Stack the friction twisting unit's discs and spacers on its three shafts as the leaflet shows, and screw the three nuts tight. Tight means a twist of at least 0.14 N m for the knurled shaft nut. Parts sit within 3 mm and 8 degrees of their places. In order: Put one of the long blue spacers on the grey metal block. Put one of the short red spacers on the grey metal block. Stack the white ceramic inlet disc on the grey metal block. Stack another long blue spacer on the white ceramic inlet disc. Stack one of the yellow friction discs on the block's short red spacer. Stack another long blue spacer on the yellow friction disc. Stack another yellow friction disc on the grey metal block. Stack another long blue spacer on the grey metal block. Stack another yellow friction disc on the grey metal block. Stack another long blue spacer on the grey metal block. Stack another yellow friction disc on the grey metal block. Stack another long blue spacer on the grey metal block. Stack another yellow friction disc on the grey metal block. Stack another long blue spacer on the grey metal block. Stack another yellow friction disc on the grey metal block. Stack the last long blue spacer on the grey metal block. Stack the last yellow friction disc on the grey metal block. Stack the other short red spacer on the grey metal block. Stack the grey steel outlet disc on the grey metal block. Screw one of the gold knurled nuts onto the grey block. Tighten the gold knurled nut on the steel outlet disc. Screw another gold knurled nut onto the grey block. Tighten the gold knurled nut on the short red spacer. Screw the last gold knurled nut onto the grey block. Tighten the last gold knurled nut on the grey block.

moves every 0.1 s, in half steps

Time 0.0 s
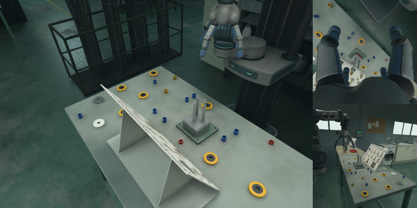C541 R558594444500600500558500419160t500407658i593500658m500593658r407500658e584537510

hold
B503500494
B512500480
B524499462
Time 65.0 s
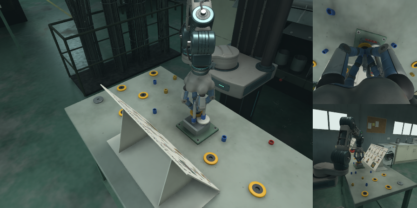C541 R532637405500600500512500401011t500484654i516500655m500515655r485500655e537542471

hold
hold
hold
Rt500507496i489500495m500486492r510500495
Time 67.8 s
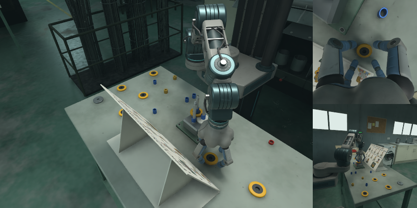C541 R540655361500600500548500412068t500456658i543500657m500543657r457500658e541562428

R500500502
hold
hold
R498510500t500506500i496500500m500495500r505500500
R496520500
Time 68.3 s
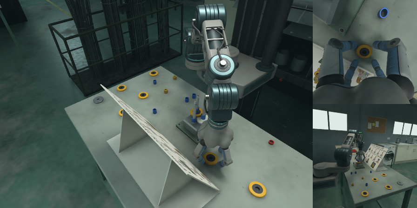C541 R540656362500600500548500412062t500460658i541500657m500541657r459500658e541563428

R496522500t500506500i496500500m500495500r505500500
R498516500t500506500i496500500m500495500r505500500
R500508502t500506500i496500500m500495500r505500500
Rt500506500i496500500m500495500r505500500
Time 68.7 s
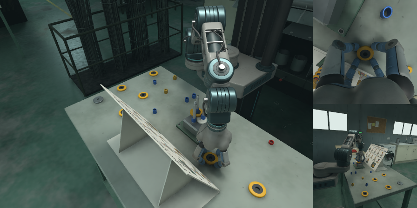C541 R540659362500600500548500412050t500466658i537500657m500535657r465500658e541564427

Rt500506500i496500500m500495500r505500500
Rt500501500i496500501m500501500r505500500
R502506498i496500501r501500500
Rt500504498i497500499m500495498r504500498
Rt500506498i496500498m500493498r505500498
Ri497500498r506500498
R502502500t500504499
R502498500m500495499
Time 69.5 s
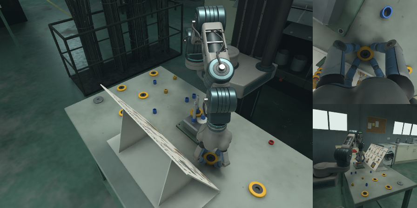C541 R540659362500600500548500412047t500468657i534500657m500534657r467500657e541564427

R502494500
R500490500
R500488500
R500482500
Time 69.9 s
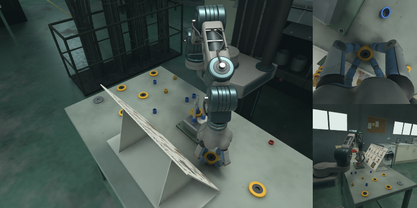C541 R540657362500600500548500412047t500468658i534500657m500534657r468500657e541563428

R500466502
R498450504
R497438508500498500500
R495434513500496500500
